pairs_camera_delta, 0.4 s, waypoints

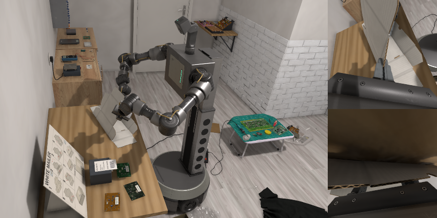R -352 49 1975, -33 92 -19, 92 27 -29, 70. L -287 52 1745, -38 29 88, 85 48 21, 2. Base. Camera 1139, 8 -84 -53

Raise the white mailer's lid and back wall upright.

R: position x=+0 y=+10 z=+7 rotation rx=+1.2 ry=+0.3 rz=-0.6 grip=+1 | L: position x=-10 y=-5 z=+0 rotation rx=-6.7 ry=+12.2 rz=+2.7 grip=-2 | base forward=+0 left=+0 turn_left=+0.0
